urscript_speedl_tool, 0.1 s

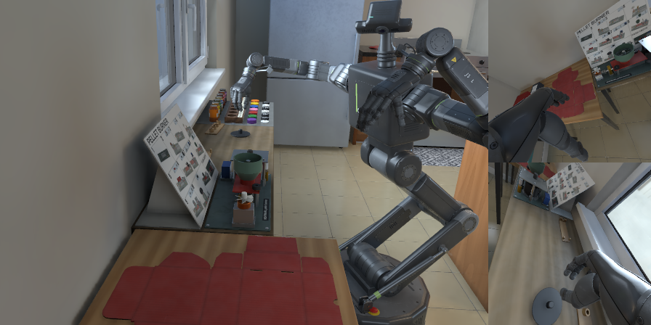R 3 482 1952, 0 100 0, -62 0 -78, 24, tips 15 28 124, 24 67 126, 6 67 125, -10 40 66, -22 39 59. L 352 295 1056, 0 100 0, 96 0 28, 96, tips 15 12 123, 21 -106 124, 4 -106 125, -13 -107 122, -28 -104 102. Base. Camera 630, 1 36 93, 100 -2 0

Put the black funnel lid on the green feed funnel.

speedl(in_tool([-0.060, -0.074, 0.216, 0.00, 0.00, 0.00]), a=5) # right
rq_move(190) # right
set_thumb([0.000, 0.000, 0.000]) # right
set_index([0.000, 0.000, 0.000]) # right
set_middle([0.000, 0.000, 0.000]) # right
set_ring([0.000, 0.000, 0.000]) # right
set_little([0.000, 0.000, 0.000]) # right
speedl(in_tool([0.004, 0.000, -0.001, 0.00, 0.00, 0.00]), a=5) # left
rq_move(0) # left
set_thumb([0.000, 0.000, 0.000]) # left
set_index([0.000, 0.000, 0.000]) # left
set_middle([0.000, 0.000, 0.000]) # left
set_ring([0.000, 0.000, 0.000]) # left
set_little([0.000, 0.000, 0.000]) # left
set_base([0.000, 0.000, 0.00])
